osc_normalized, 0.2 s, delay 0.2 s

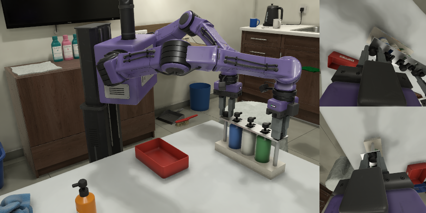R 655 -291 156, 0 0 -100, -67 -74 0, 24. L 482 -141 157, 0 -1 -100, 93 -38 1, 25. Base. Camera 496 -1215 594, -24 90 -36, 97 24 -3

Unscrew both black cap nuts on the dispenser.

[0.003, 0.002, 0.000, 0.001, 0.000, -0.405, 0.16, 0.001, -0.002, 0.000, -0.005, -0.005, -0.410, 0.16, 0.000, 0.000, 0.000]
